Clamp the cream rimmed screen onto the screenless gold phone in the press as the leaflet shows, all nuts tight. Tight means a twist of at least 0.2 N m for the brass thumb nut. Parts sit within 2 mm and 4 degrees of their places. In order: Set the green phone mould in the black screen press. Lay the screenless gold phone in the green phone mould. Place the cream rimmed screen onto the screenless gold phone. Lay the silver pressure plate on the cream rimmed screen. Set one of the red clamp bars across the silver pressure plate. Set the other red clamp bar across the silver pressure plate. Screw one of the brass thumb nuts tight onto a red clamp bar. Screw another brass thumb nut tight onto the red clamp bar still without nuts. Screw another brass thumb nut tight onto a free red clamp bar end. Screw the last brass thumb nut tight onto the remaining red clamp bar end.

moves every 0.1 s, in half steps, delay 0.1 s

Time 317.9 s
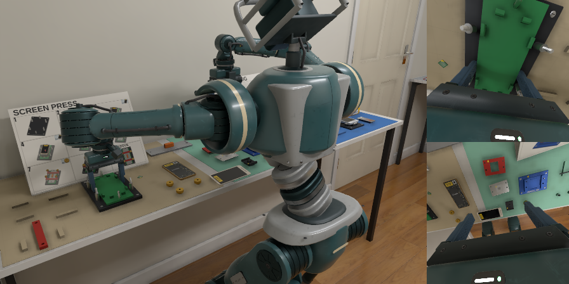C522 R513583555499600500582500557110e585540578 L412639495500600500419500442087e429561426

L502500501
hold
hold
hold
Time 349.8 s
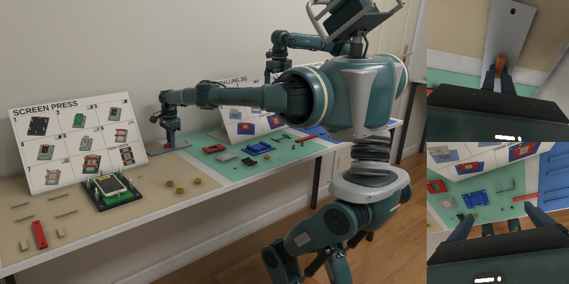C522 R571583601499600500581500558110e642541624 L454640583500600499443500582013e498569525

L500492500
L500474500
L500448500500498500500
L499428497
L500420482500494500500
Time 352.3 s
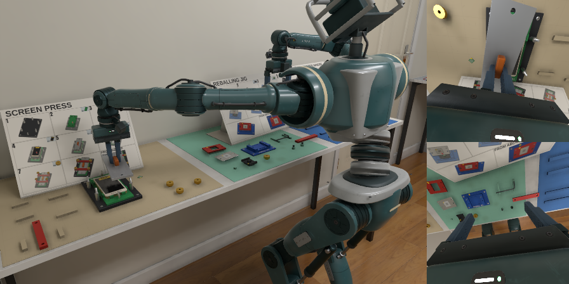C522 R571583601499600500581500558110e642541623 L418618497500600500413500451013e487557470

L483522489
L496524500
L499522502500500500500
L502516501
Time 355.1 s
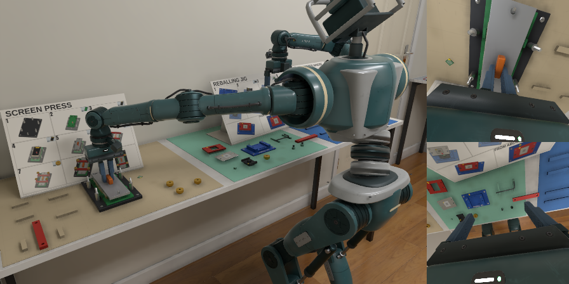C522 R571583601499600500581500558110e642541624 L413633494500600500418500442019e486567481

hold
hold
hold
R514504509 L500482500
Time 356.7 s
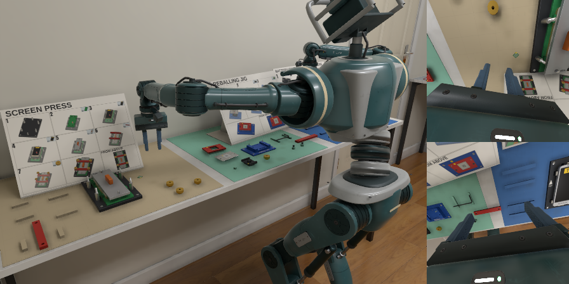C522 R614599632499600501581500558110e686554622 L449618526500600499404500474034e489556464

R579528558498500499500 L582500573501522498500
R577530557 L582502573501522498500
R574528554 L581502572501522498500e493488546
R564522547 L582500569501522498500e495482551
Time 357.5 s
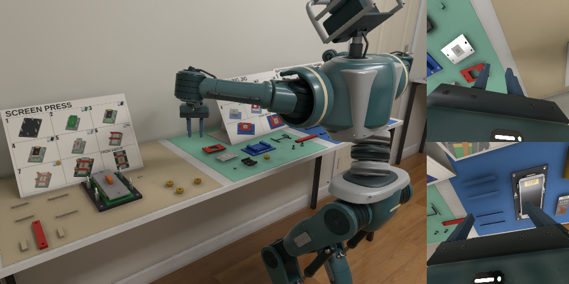C522 R642609653500600499581501558110e704560612 L486618558500600499400500508034e487551483

L594500554501522498500e507488563
L595500551500522500500e511486565
L597500547502522501500e514488567
L597500543501522498500
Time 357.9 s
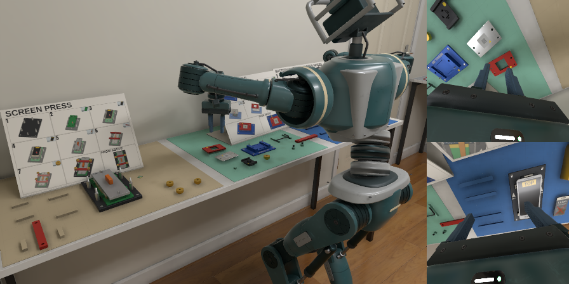C522 R643609653500600500581500558110e705560611 L507618570500600499403500526034e488549497

L601500540501522498500
L602500536500522500500
L602500532500520500500
L605500531501520498500
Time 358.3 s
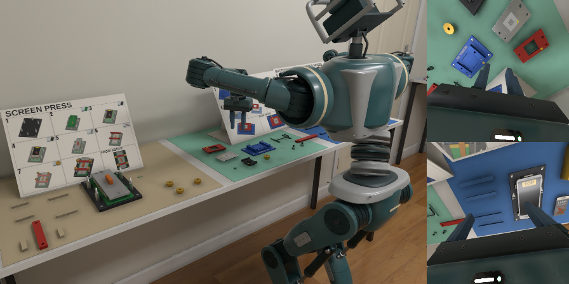C522 R643609653500600500581500558110e705560612 L530618578500600499409500541034e493548513

L605500531501522498500e543492572
L603500530500522500500
L603500530500522500500
L603500530501522498500
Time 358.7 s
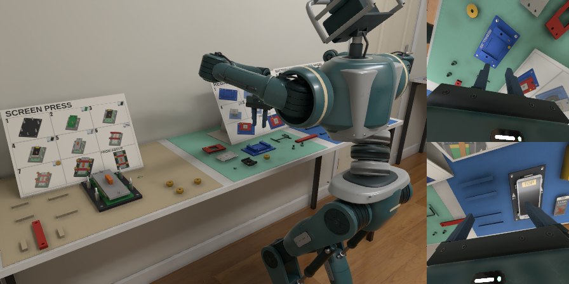C522 R643609653500600500582500558110e705560612 L553618585499600499417500556034e503546530

L603500530501520498500
L603500530502520501500
L603500530502522501500
L603500530501522498500
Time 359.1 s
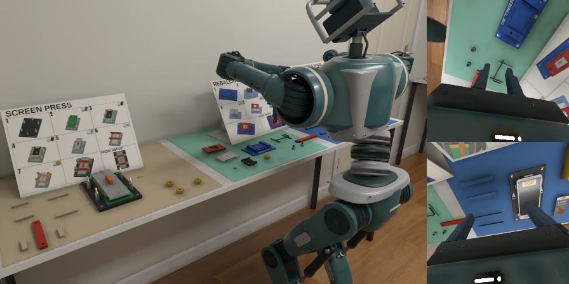C522 R643609653500600500581500558110e705560612 L576618592499600500427500569034e518548545

L605500531501522498500
L601502529501520498500
L592508527500518500500
L560528518502512501500
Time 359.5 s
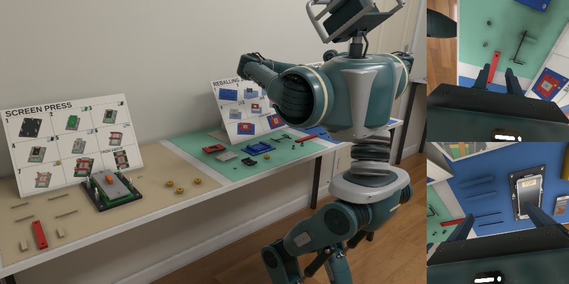C522 R643609653500600500582500558110e705560612 L599618599500600499439500579034e537550556

L530548508503506499500
L507548503
L499538502
L500524500
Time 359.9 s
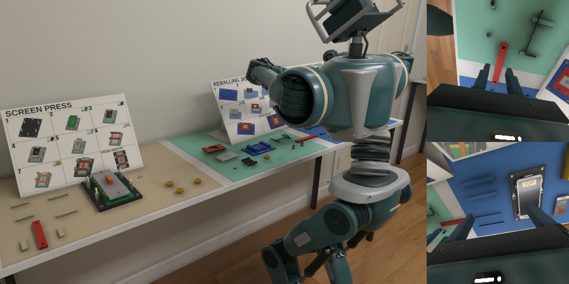C522 R642609653500600500581500558110e705560612 L605627601500600500443500582034e545556559

L500512500
hold
hold
hold
L496514503
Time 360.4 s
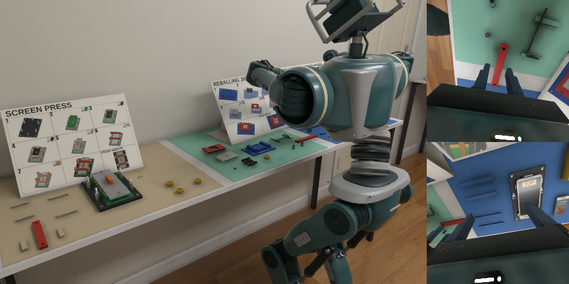C522 R643609653500600500581500558110e705560611 L605630601500600500443500582034e545558559

L495528506
L495538506
L496538505500498500500
L497532501
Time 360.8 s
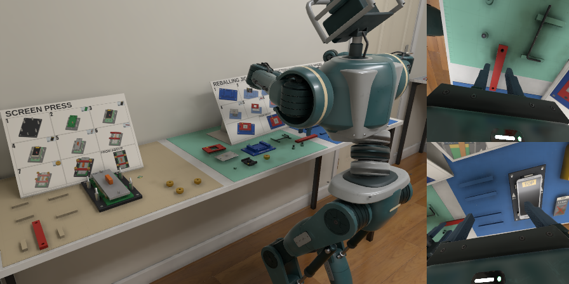C522 R643609653500600500582500558110e705560611 L604635602500600500443500582034e546561560

L500524500
L500514500
L499508502
hold
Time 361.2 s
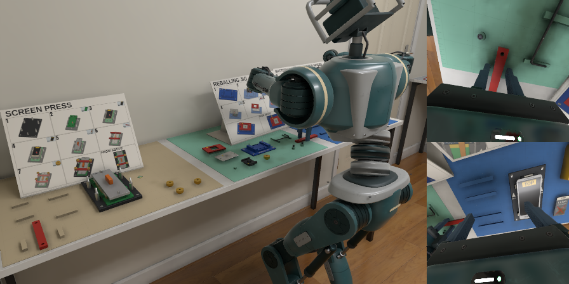C522 R643609653500600500582500558110e705560612 L604641602500600500442500581034e546564560

L500502500
hold
hold
hold
L500498500500500500466
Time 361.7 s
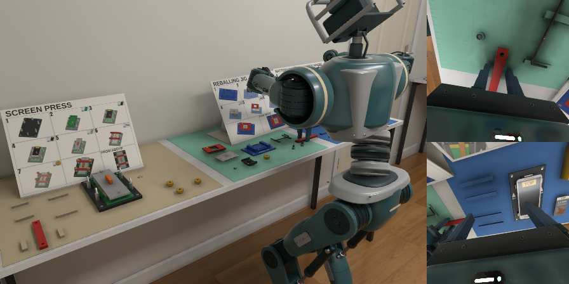C522 R643609653500600500582500558110e705560611 L604641602500600500442500581034e546564560

hold
L500500500
hold
hold
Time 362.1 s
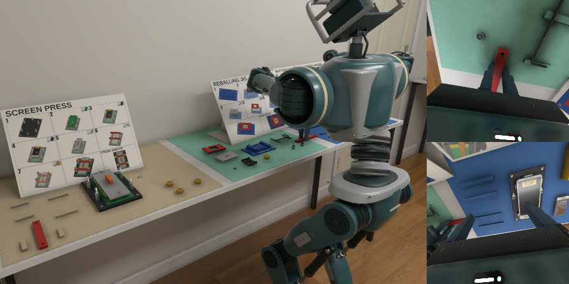C522 R643609653500600500582500558110e705560611 L604641602500600500442500581019e546564560

hold
L500492500
L500476500
L500454500
L500434500e495456497
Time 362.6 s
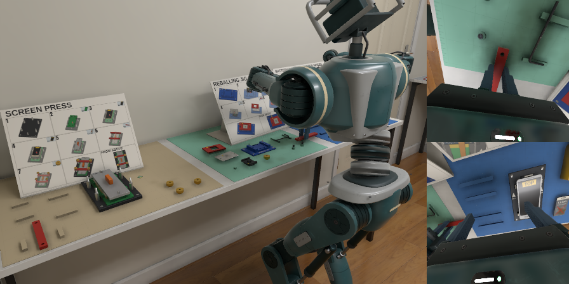C522 R643609653500600500582500558110e705560612 L604638602500600500442500581019e546563560

L500426500
L500430500
L500444500
L500460500
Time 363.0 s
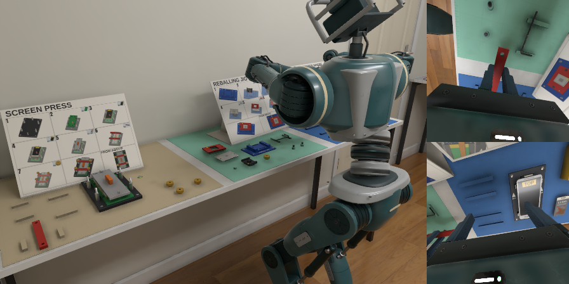C522 R643609653500600500582500558110e705560611 L604622602500600500442500581019e545554559

L500478500
L500492500
L500498500
hold
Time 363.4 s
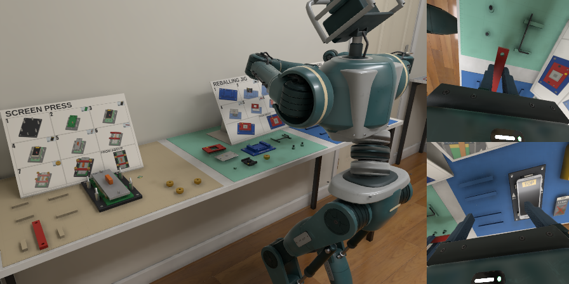C522 R643609653500600500582500558110e705560611 L604618602500600500442500581019e544551558

hold
B500501500
B499505500
B497509500
B496514500
B495519500
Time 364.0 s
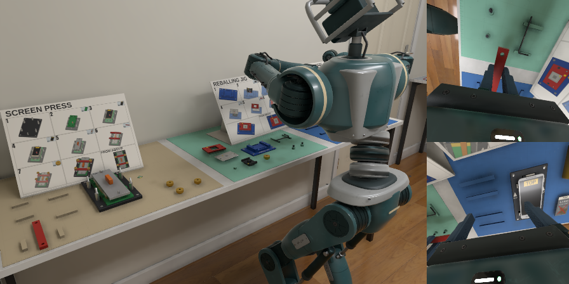C522 R641609652500600500582500558110e704560610 L602618601500600500442500581019e543551557

B494523499
B493526499
B492529500
B492532500
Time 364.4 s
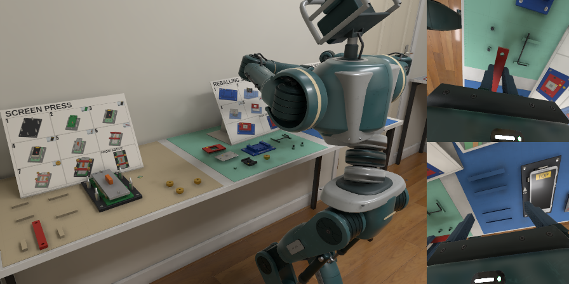C522 R635609644500600500582500558110e697560602 L596618593500600500442500582019e537551549

B491534499
B491535499
B490536499
B490536500
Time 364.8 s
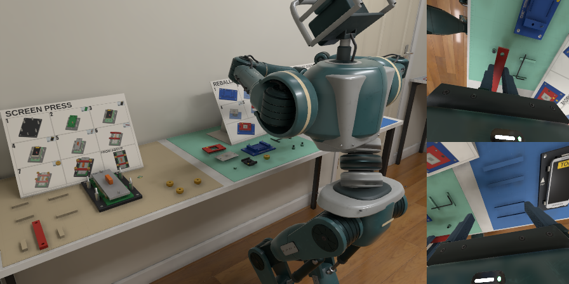C522 R625609632500600500582500558110e688560590 L586618581500600500442500582019e527551538

B490536500
B491535499
B492533499
B492530499
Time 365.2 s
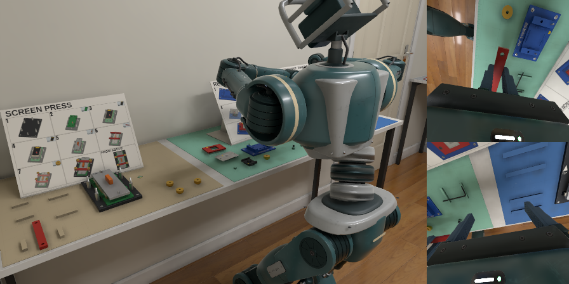C522 R615609619500600500582500558110e677560577 L576618568500600500442500582019e516551525

B492528500
B493524500
B495520500
B496516499
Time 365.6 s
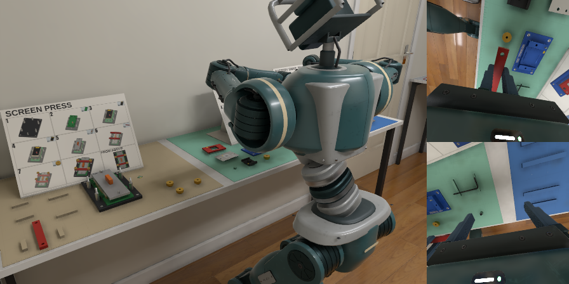C522 R607609609500600500582500557110e669560567 L568618558500600500442500582019e508551515

B497512500
B498507500
hold
hold
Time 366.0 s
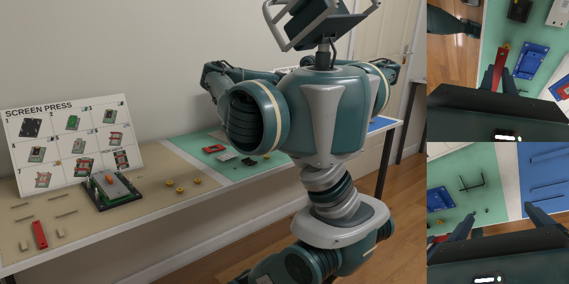C522 R603609605500600500582500557110e665560563 L564618554500600500442500582019e505551511

hold
hold
L496500498500498500500
L483500494500490500500
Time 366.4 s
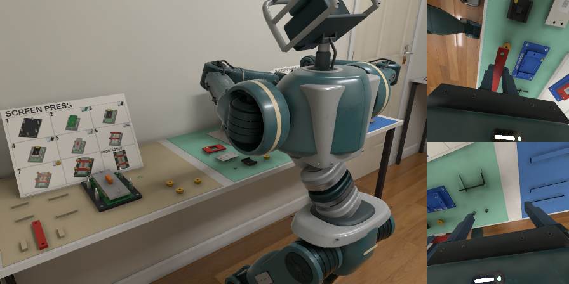C522 R603609605500600500582500557110e666560563 L564618554500600500443500582019e505551511

L465500490500480500500
L440498482500464500500
L419498474500452500500
L406500470500446500500
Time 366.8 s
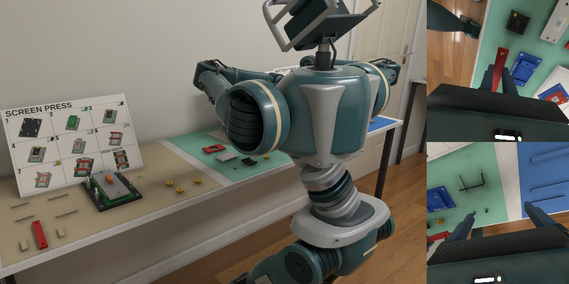C522 R604609605500600500582500557110e665560563 L556618551500600500430500571019e497549508

L402500468500442500500
L400500467497442501500
L401500470497442501500
L401500470500440500500
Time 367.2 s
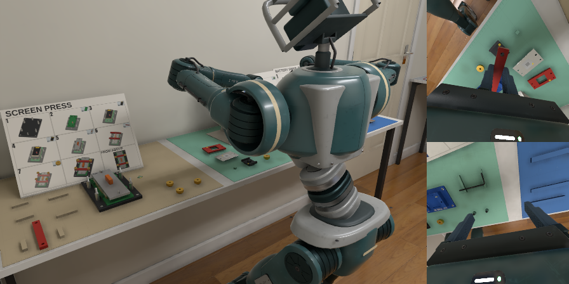C522 R603609605500600500582500557110e665560563 L535618544500600500406500535019e479546498

L400500467500440500500
L400498467499442502500
L401498470499442502500e450490434
L401500470500442500500e455490432
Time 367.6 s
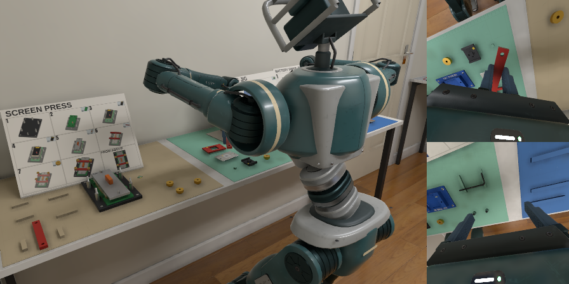C522 R603609605500600500582500557110e665560563 L513618537500600500401500490019e464544483

L402500468500442500500
L402498468499442502500
L400500467499442502500
L399500469500442500500
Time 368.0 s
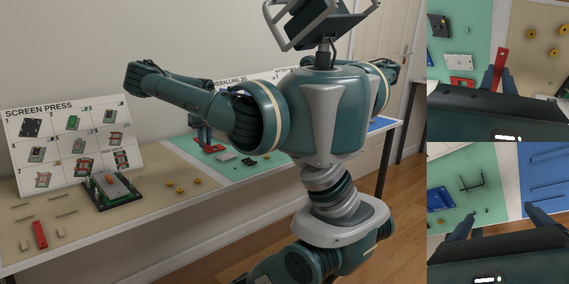C522 R603609605500600500582500557110e665560563 L491618530500600501415500447019e455543468

L399498469500442500500
L399498469499442502500
L401500470499442502500
L402500468500440500500e490502451
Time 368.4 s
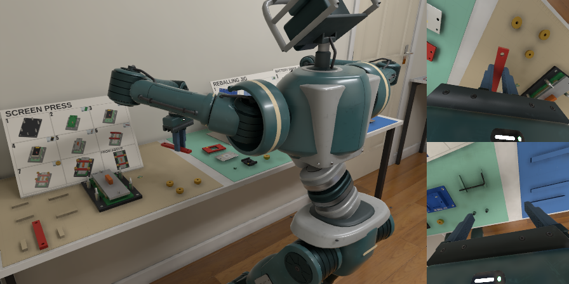C522 R603609605500600500582500557110e665560563 L469618523500600500447500415019e449545453

L402500468500440500500
L401498470499442502500
L399500469499442502500
L399500469500442500500
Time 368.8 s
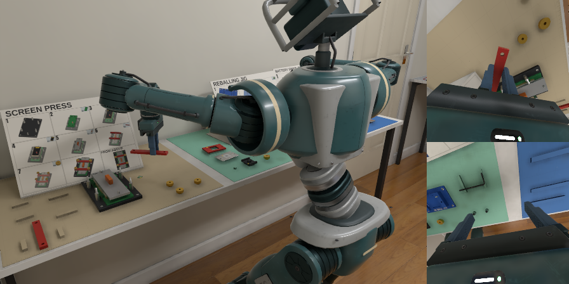C522 R603609605500600500582500557110e665560563 L447618516500600500490500400019e447547443

L400500467500442500500
L404498469499442502500
L407500471499444502500
L423506476499454502500e501504503
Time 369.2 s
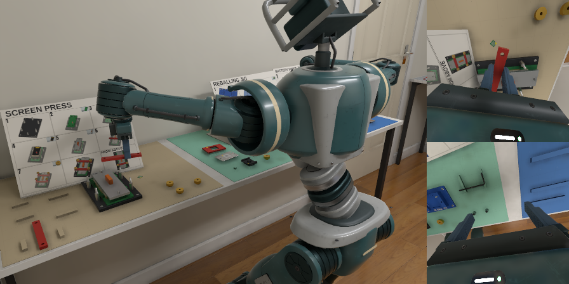C522 R603609605500600500582500557110e665560563 L425618508501600500535500406019e447549438

L442514483499466502500e502500510
L469518491501482503500e499506506
L490524497
L500524500500500500500
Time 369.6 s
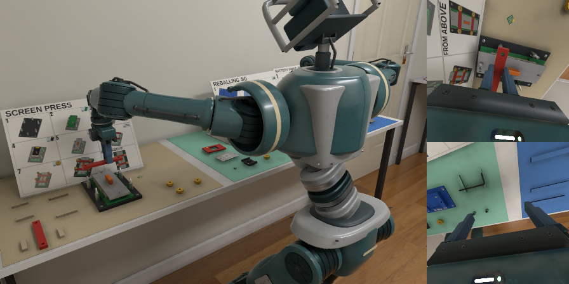C522 R603609605500600500582500557110e665560563 L412621504500600500559500419019e447550440

L502522501
L502514501
L500508500
hold
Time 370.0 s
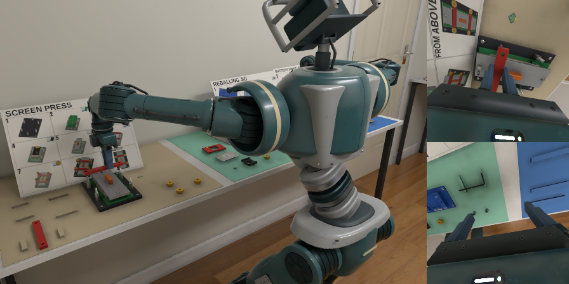C522 R603609605500600500582500557110e665560563 L412625504500600500559500419019e446552440

hold
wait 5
L501506503
L500512504502502501500
L498512504
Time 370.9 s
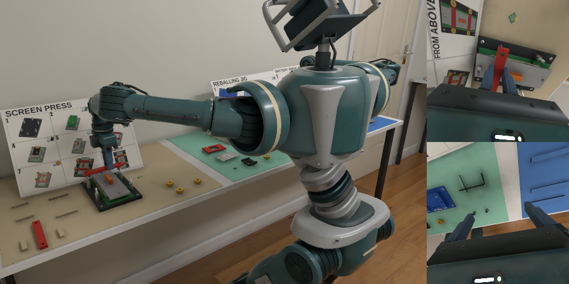C522 R603609605500600500582500557110e665560563 L412626504500600500559500419019e446553441

L500510500
L500512500
L500518500
L500520500
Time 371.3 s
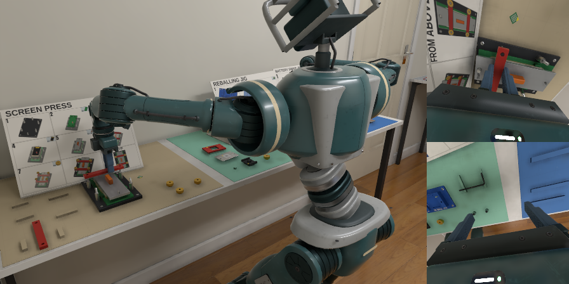C522 R603609605500600500582500557110e665560563 L412629505500600501558501418019e446554441

L500518500
L500510500
hold
hold
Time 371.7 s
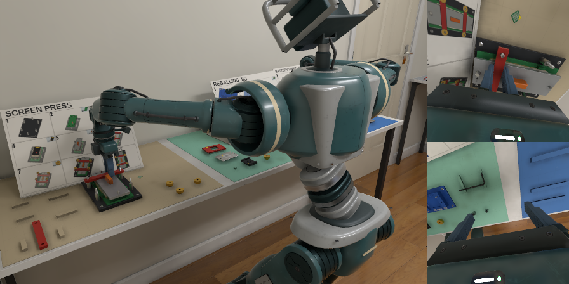C522 R603609605500600500582500557110e665560563 L412632505500600501558501418019e446555442

L500502500500500500515
hold
hold
hold
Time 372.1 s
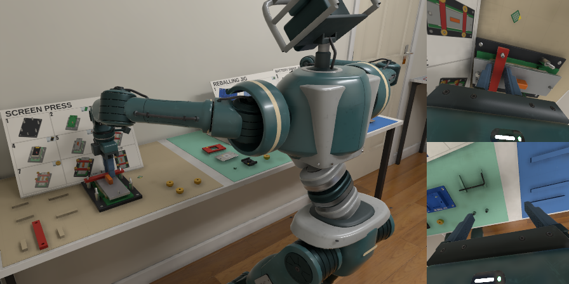C522 R603609605500600500582500557110e665560563 L412633505500600501558501418033e446555442

hold
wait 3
L500480500
L499460497500496500500
L491444482500488500500
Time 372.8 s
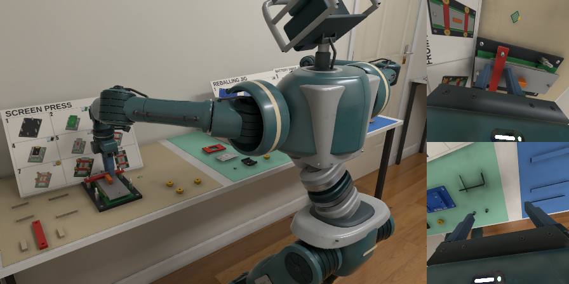C522 R603609605500600500582500557110e665560563 L411630505500600501558501419034e446555441

L482436464498476499500
L469452440498460499500
L457476419500446500500
L453492408500438500500e504500442
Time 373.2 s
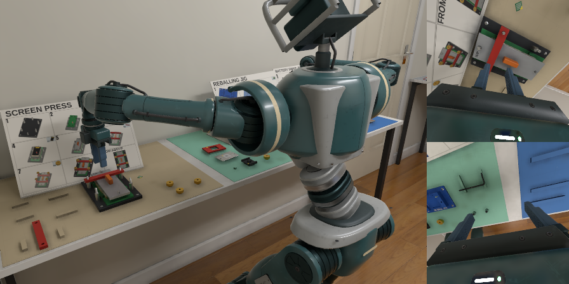C522 R604609605500600500582500557110e665560563 L406619494500600501576501435034e447551434

L452498406500436500500e505508444
L451500408500438500500e504520451
L450500407498438499500e507516459
L450500407498436499500
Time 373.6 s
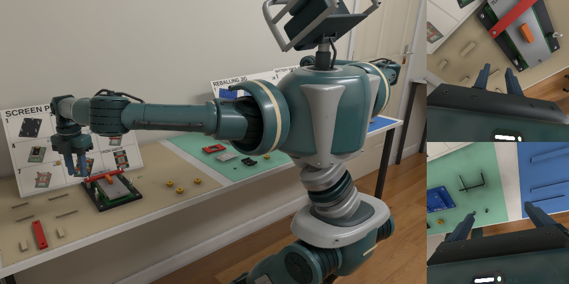C522 R603609605500600500582500557110e665560563 L396618473500600501598500478034e448553421

L451500409500436500500
L453500408500438500500
L453500408497438501500
L454504411497440501500
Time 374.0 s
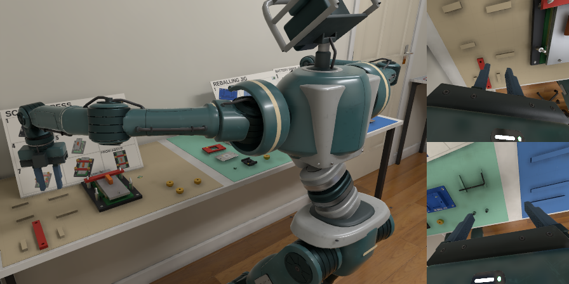C522 R603609605500600500582500557110e665560563 L385618453500600501596499527034e449555415

L458512422499448502500
L473532451499468502500
L489548481500486500500
L497546496
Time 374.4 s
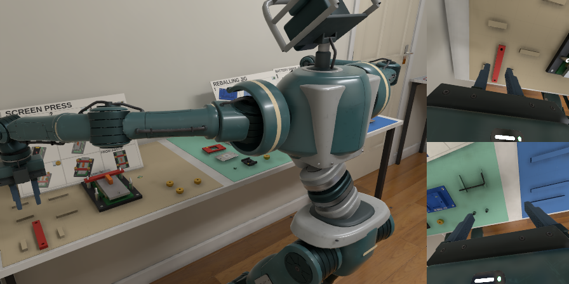C522 R603609605500600500582500557110e665560563 L378623439500600500583500556034e449558415

L498536499
L500522500
L500510500
hold
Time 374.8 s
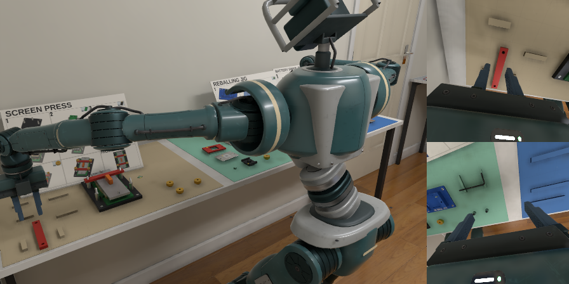C522 R603609605500600500582500557110e665560563 L378630438500600500582500557034e448560417

hold
hold
L507514499500498500500
L514530498
L515540496500498500500
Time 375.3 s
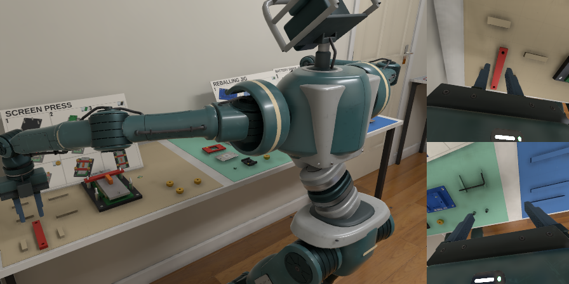C522 R603609605500600500582500557110e665560563 L379632438500600500582500558034e448561417

L510540498
L504534500
L502526501
L500516500
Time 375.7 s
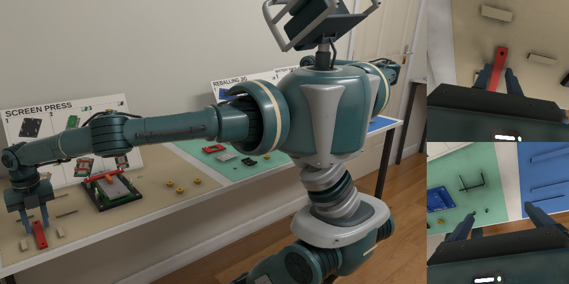C522 R603609605500600500582500557110e665560563 L381640438500600500581500558034e449563415

L500508500
hold
L500500500
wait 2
L500500500500500500466
